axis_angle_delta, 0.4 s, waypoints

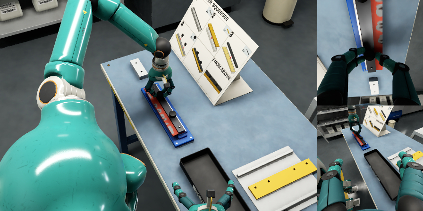R 335 -46 243, 24 86 -45, 96 -26 2, 126, tips 0 -75 146, 12 74 147, -12 74 147. L 334 458 71, -1 1 -100, -100 -5 1, 22, tips 0 20 146, 12 -19 147, -12 -19 147. Base. Camera 114 -440 1120, 15 62 -77, 97 -23 1

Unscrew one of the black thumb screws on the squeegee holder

left position: 0.0 0.0 -0.1; rotation: 0.00 0.00 1.00 10.7; gripper: 0.5; thumb: 0.0 -0.7 -0.2; index: 0.0 0.6 -0.2; middle: 0.0 0.4 -0.1
